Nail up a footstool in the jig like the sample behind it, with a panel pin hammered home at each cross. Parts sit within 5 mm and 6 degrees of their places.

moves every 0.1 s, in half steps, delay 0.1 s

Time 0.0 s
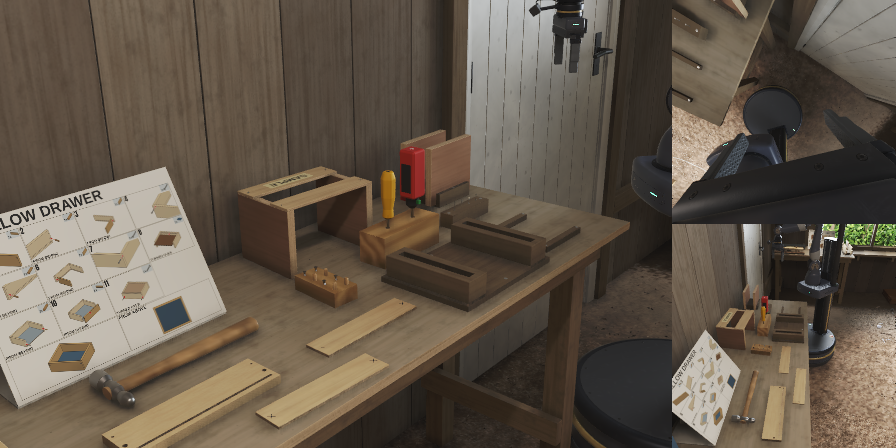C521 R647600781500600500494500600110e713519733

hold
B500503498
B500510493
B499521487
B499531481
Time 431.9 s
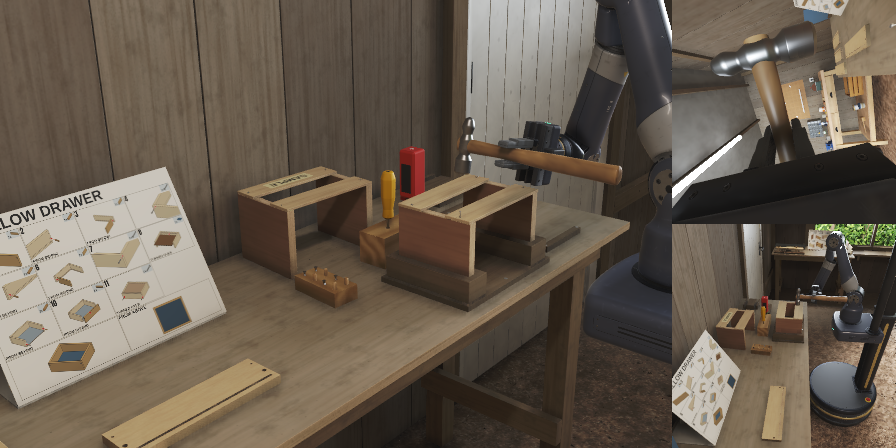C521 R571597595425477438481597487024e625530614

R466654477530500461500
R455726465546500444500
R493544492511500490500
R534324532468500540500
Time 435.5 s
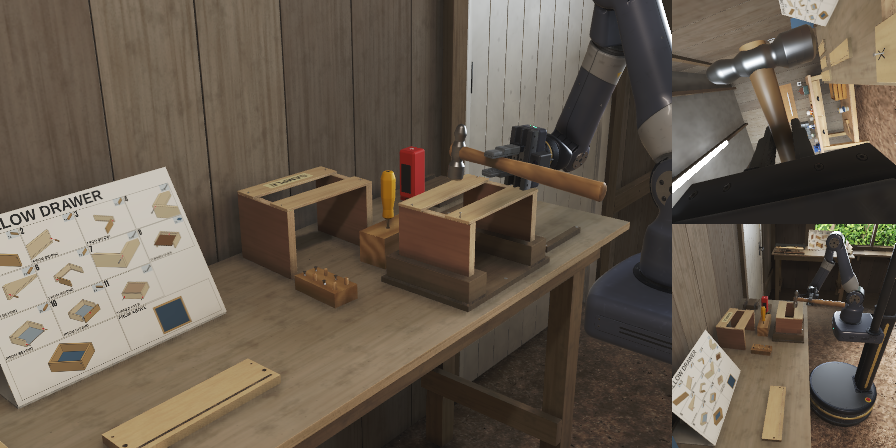C521 R562609598423495436494600500024e623531613

R486516511
R502498501502502501500
hold
hold
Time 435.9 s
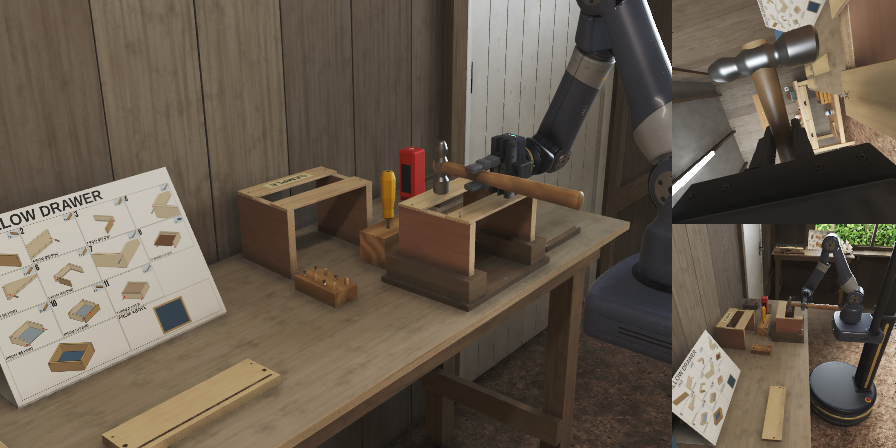C521 R557615602423502436499600504023e619534616

hold
R549426461483500523500
R589368429465498541500
R570400445474500532500
R518490480494498508500
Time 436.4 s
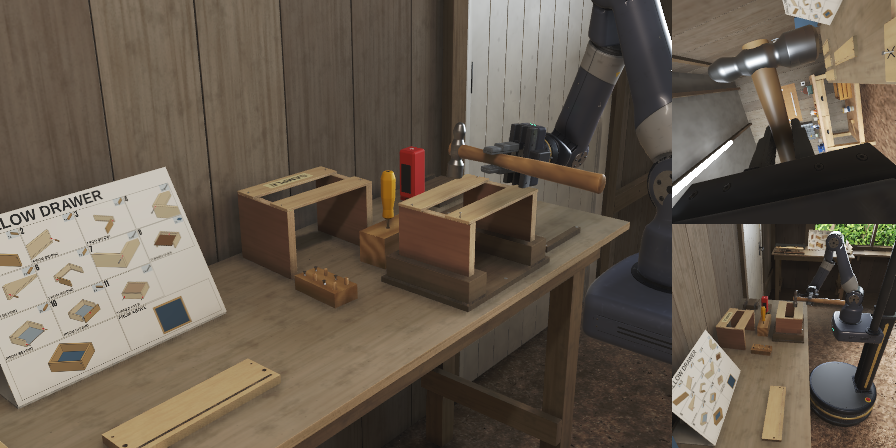C521 R567600594424483437485598491023e625529611

R475638479526498468500
R456740468550500442500
R489568490515500483500
R533326524468500540500
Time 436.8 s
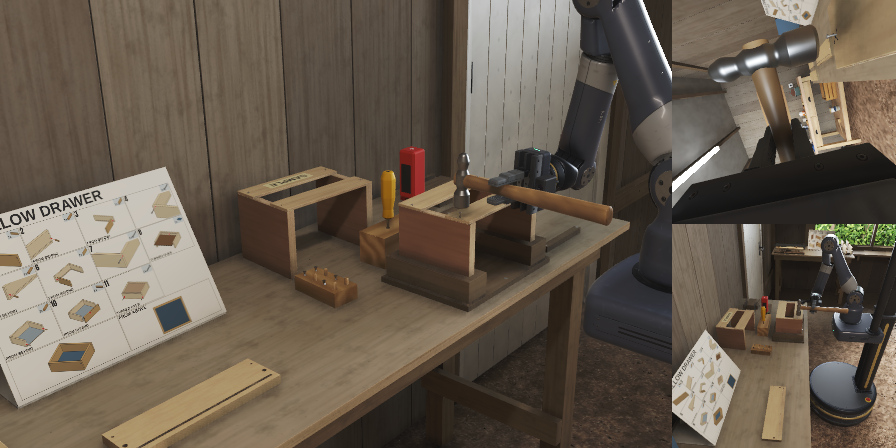C521 R564624588423504436501600505025e615537619

R544302528461500546500
R523422508
R480598486518500475500
R456740468549500439500
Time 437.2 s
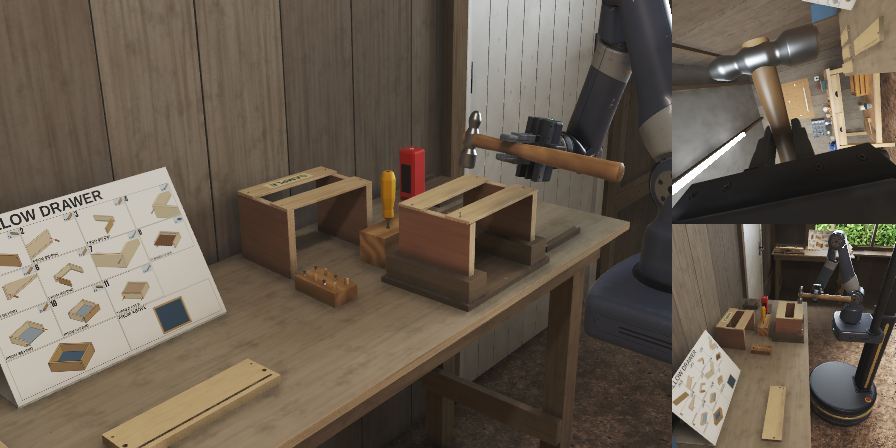C521 R570598592425477438480597487024e625529611

R481616484524500472500
R526358519475500535500
R544290530457500548500
R529392514479498525500
